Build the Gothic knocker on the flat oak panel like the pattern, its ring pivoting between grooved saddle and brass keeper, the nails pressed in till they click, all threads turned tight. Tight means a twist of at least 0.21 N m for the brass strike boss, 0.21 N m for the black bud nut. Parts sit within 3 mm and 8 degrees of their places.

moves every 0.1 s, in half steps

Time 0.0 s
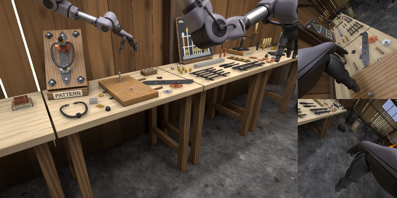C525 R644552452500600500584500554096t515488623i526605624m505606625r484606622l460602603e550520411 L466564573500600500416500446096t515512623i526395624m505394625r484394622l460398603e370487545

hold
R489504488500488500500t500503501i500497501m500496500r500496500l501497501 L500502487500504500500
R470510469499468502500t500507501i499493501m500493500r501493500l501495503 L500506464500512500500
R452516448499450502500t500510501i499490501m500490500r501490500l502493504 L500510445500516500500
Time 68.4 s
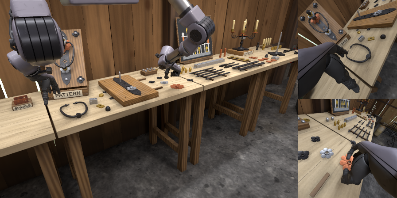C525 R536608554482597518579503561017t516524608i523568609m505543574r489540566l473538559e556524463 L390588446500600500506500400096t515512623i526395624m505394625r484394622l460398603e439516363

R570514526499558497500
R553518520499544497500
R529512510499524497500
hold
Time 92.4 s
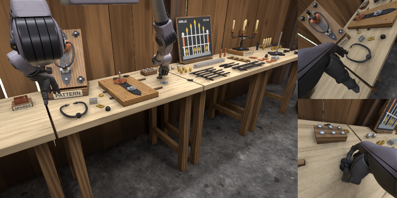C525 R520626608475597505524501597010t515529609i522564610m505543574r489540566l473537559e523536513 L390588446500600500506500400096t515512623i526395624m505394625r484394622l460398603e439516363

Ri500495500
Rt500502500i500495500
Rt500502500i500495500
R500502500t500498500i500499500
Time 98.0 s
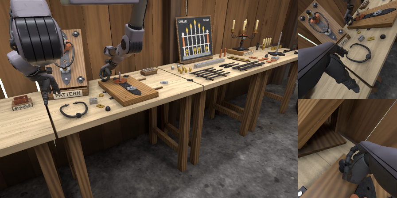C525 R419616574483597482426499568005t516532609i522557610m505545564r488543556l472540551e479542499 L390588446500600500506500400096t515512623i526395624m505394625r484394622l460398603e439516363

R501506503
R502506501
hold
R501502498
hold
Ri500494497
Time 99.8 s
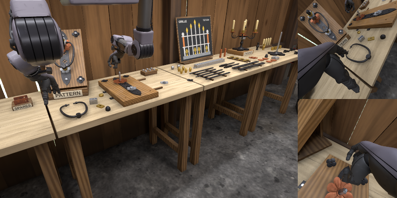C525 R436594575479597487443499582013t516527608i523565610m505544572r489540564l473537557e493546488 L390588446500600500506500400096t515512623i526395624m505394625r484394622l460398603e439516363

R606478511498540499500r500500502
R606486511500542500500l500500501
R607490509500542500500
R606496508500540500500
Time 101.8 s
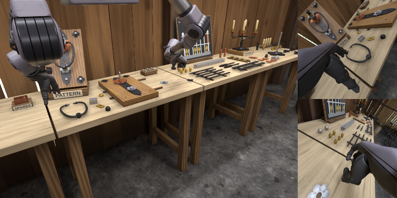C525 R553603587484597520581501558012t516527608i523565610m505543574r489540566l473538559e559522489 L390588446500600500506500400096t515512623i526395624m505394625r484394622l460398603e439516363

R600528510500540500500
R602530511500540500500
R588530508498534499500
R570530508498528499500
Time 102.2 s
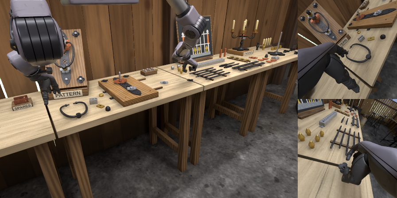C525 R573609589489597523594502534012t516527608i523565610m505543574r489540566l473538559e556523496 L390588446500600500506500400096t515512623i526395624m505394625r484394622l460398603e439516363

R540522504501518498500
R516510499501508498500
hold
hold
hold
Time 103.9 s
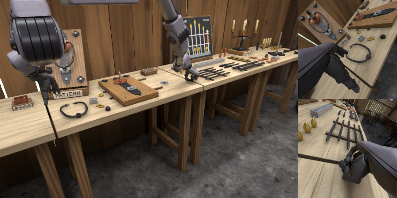C525 R576626590492597524596501529005t516532609i522559611m505543574r489540566l473538559e538532507 L390588446500600500506500400096t515512623i526395624m505394625r484394622l460398603e439516363

Rt501503498i500495496m500500498r500500498l500500499
Rt501507496i499492494m500500497r500500497l500500497
R500494500t501509496i499491495m500500497
R500486500t501508497i500493496m500500497r500500497
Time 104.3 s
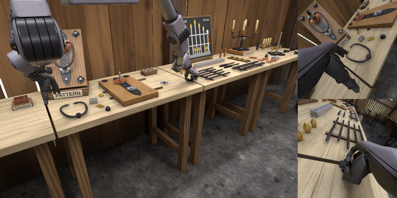C525 R576625590492597524596501529005t515531608i522558610m505543571r489540564l473538557e539532506 L390588446500600500506500400096t515512623i526395624m505394625r484394622l460398603e439516363

R502478501t501505498i500495498m500500497r500500497l500500498
R500474500m500500497l500500498
R497470501m500500497r500500497l500500498
R500466500m500500497l500501498
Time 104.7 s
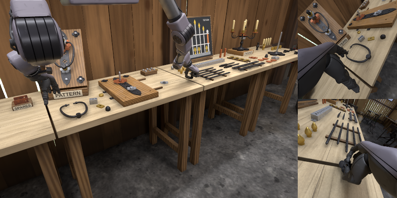C525 R576620590492597524596501529005t515531608i522558610m505543568r489540560l473538555e545530502 L390588446500600500506500400096t515512623i526395624m505394625r484394622l460398603e439516363

R500478500
R500492500m500501497r500501498l500501498
hold
hold
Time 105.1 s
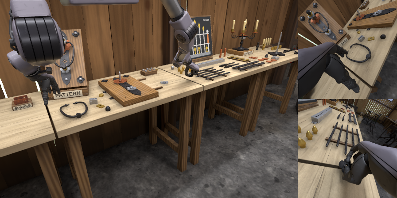C525 R576617590492597524596501529005t515531608i522558610m505544564r488541558l473539552e548529501 L390588446500600500506500400096t515512623i526395624m505394625r484394622l460398603e439516363

Rr500501499l500501499
hold
B498503500
B491513500
B482526500
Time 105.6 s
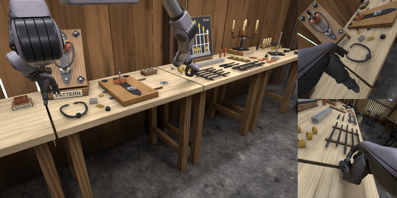C525 R576616589492597525596501529005t515531608i522558610m505544564r488542557l472540551e547529499 L389588445500600500506500400096t515512623i526395624m505394625r484394622l460398603e438516361

B474537500
B470544500
B468546500
B470543500
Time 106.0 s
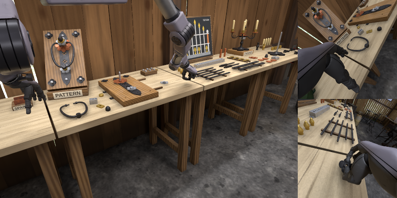C525 R567617568492597524596501529005t515531608i522558610m505544564r488542557l472540551e538529479 L381588424500600500506500400096t515512623i526395624m505394625r484394622l460398603e430516342

B475535500
B484523500
B494509500
hold
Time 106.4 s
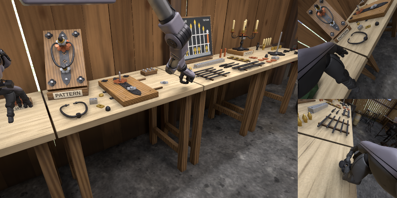C525 R561618555492597524596501529005t515531608i522558610m505544564r488542557l472540551e533529467 L375588411500600500506500400096t515512623i526395624m505394625r484394622l460398603e424516329

hold
hold
hold
hold
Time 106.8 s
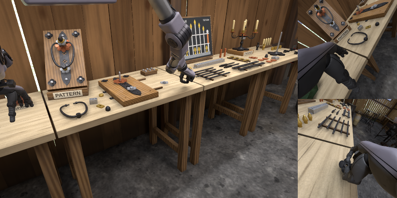C525 R562617557492597524596501529005t515531608i522558610m505544564r488542557l472540551e533529468 L376588413500600500506500400096t515512623i526395624m505394625r484394622l460398603e425516330

hold
R478494487500488500500
R453488472500476500500
R431486459500464500500i500494497r500501500
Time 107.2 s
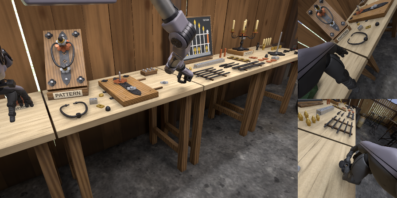C525 R556615553490597523592500540005t515531608i522558610m505544564r488542557l472540551e537528462 L376588413500600500506500400096t515512623i526395624m505394625r484394622l460398603e425516330

R416486453500456500500t501506498i499493496r500501499
R407486449500452500500t501508498i499492496m500500499
R406488446499452502500t501509497i499492495l500501499
R406488446499452502500t501510496i499491495
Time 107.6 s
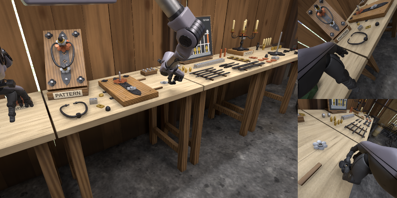C525 R536612542483597518573500569005t515531609i522558610m505544563r488543556l472540551e543525449 L376588413500600500506500400096t515512623i526395624m505394625r484394622l460398603e425516330

R406490446499452502500t502511495i499490494
R405490448499450502500
R403490447499450502500
R403492447499450502500
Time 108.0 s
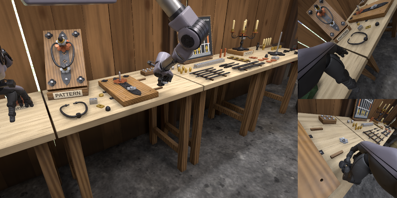C525 R515610530478597510544501590005t515531609i522558610m505544563r488543556l472540551e543524438 L376588413500600500506500400096t515512623i526395624m505394625r484394622l460398603e425516330

R402492446499450502500
R403494447502450501500
R407494449500452500500
R405496448499452502500
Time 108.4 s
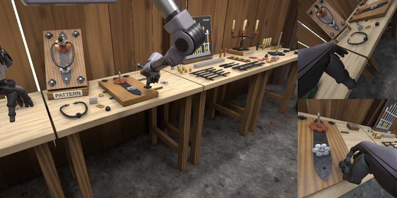C525 R495609519476597502509500600005t515531609i522558610m505544563r488543556l472540551e537527428 L376588413500600500506500400096t515512623i526395624m505394625r484394622l460398603e425516330

R403498449499450502500
R403500449499450502500
R401502448499450502500
R408510452499454502500
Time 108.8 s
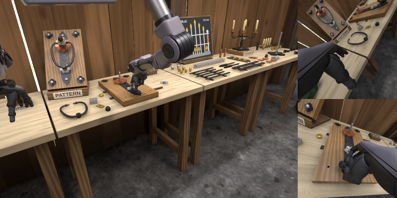C525 R477609509476597494478500598005t515531609i522558610m505544563r488543556l472540551e526532420 L376588413500600500506500400096t515512623i526395624m505394625r484394622l460398603e425516330

R419516457499458502500
R446524473500472500500
R477526488500488500500
R493518496t503509496i499491495m500501500
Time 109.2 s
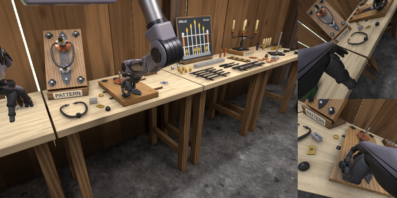C525 R465614502478597490458500591005t515531609i522558610m505544563r488543556l472540551e516535417 L376588413500600500506500400096t515512623i526395624m505394625r484394622l460398603e425516330

R498506499t503506497i500494496
Rt502505498i499495497
Rl500500501
hold
Rm500499501
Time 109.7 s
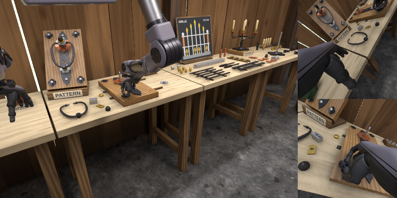C525 R465615502478597489458500591006t516531609i522558610m505545563r488543556l472540551e516536418 L376588413500600500506500400096t515512623i526395624m505394625r484394622l460398603e425516330

hold
R502500501
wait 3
R500500500500498500500
R499502502497492501500
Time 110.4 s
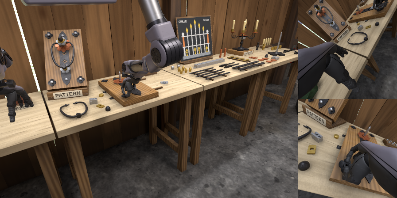C525 R465615502478597489458500591005t516531609i522558610m505544564r488543556l472541551e516536418 L376588413500600500506500400096t515512623i526395624m505394625r484394622l460398603e425516330

R498504504497490501500
R498504504498492499500
R500508500
R501510498
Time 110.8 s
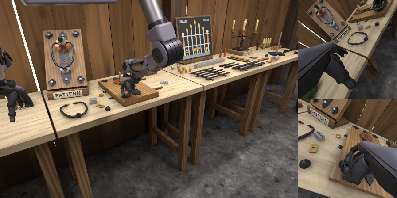C525 R465616503479597487453502588005t516531609i522558610m505544564r488543556l472541551e517536420 L376588413500600500506500400096t515512623i526395624m505394625r484394622l460398603e425516330

R500508500
R500504500
hold
Rt501507497i500494496m500501499
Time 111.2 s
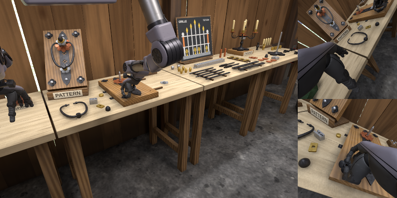C525 R465617503479597487453502588005t516531609i522558610m505544564r488543556l472541551e517536421 L376588413500600500506500400096t515512623i526395624m505394625r484394622l460398603e425516330

Rt500508497i499493496
Rt500506498i499494497
Rt500502499i500498499m500499500
Rt500499500i500501500m500499501
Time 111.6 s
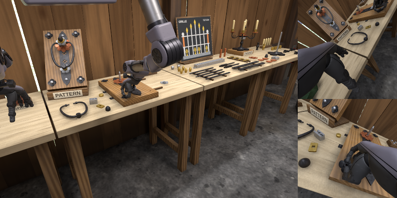C525 R465617503479597487453502588006t516531608i522558610m505545563r488543556l472541551e517536421 L376588413500600500506500400096t515512623i526395624m505394625r484394622l460398603e425516330

hold
R500498500i500501500
R498484499
R500468500t500497500i500504500m500499503r500499503l500499502
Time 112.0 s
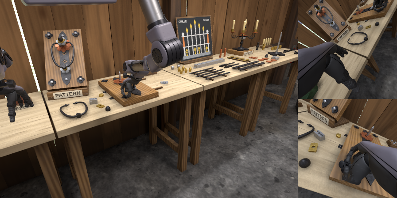C525 R465616503479597487453502588006t516531608i522559610m505544564r488543556l472541551e517536420 L376588413500600500506500400096t515512623i526395624m505394625r484394622l460398603e425516330

R500452500t500495500i501507500m500500506r500498506l500499504
R500444500m500500506r500497507l500499504
R500448500t499499500m500500506r500499506l500499504
R500460500m500500505r500500504l500499504
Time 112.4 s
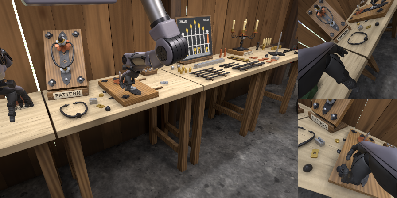C525 R465606503479597487453502588014t516526608i523565610m505544570r489540562l473539555e521534418 L376588413500600500506500400096t515512623i526395624m505394625r484394622l460398603e425516330

R500478500r500500503l500499503
R500494500m500500502l500499502
Rl500499501
hold
B501499500
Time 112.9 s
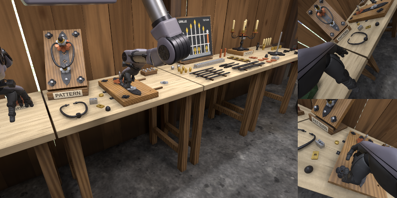C525 R465602503479597487453502588013t515527608i523566610m505544574r489540566l473538559e523533418 L376588413500600500506500400096t515512623i526395624m505394625r484394622l460398603e425516330

B503495500
B508488500
B514479500
B519470500
